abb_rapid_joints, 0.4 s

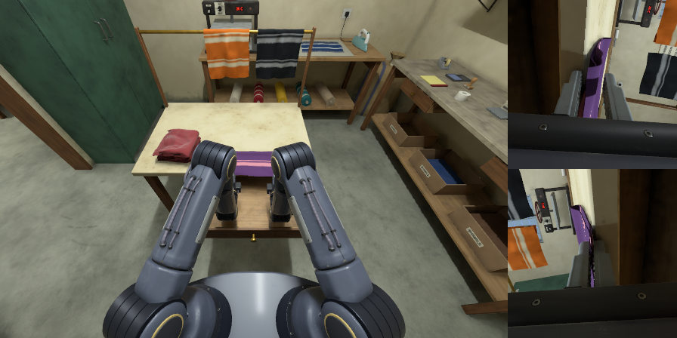R joints -24 80 -21 104 18 -77 -89, 607 -101 805, 99 0 -16, -16 0 -99, 3. L joints -24 78 -22 105 18 -75 -88, 609 100 811, 98 -1 -17, 17 1 98, 24. Torso joints 499. Base. Head 0 50. Camera 50 0 1508, 64 0 -77, 0 -100 0
T_ROB_R: MoveAbsJ [-23.8,79.5,-21.4,104.4,18.4,-76.7,-89.1], vmax, fine, tool0;
T_ROB_R: g_MoveTo 3.4;
T_ROB_L: MoveAbsJ [-24.5,78.3,-22.0,104.9,17.8,-75.3,-88.4], vmax, fine, tool0;
T_ROB_L: g_MoveTo 23.6;
Set_torso [498.7];
Set_base [0.0,0.0,0.0];
Set_head [0.0,49.9];

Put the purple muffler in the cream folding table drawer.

T_ROB_R: MoveAbsJ [-23.8,79.4,-21.3,104.5,18.3,-76.3,-89.1], vmax, fine, tool0;
T_ROB_R: g_MoveTo 0.0;
T_ROB_L: MoveAbsJ [-24.9,77.6,-22.0,106.3,17.9,-75.7,-88.3], vmax, fine, tool0;
T_ROB_L: g_MoveTo 19.6;
Set_base [-0.1,0.0,0.0];
Set_head [0.1,49.9];
